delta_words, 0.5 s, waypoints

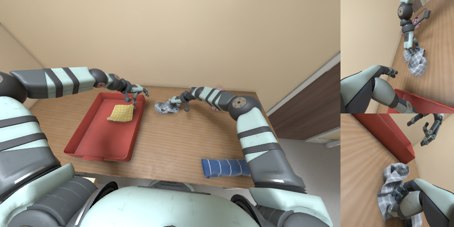R 32 624 480, -3 100 2, -91 -3 41, 20, tips 12 23 105, 20 56 106, 5 55 105, -8 33 56. L -173 501 451, 0 100 -1, -68 0 -73, 81, tips 12 10 103, 20 -89 104, 6 -88 105, -9 -33 56. Base. Head 5 55. Camera 638, 0 82 57, 100 0 0

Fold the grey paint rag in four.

R right 2 down 5 near 2 tipnear 1 tipright 1 close 18t500508500i500487499m500491500r500501499 L right 0 tipaway 0 close 1t500500500i500501500m500500500r500500499 B500500500
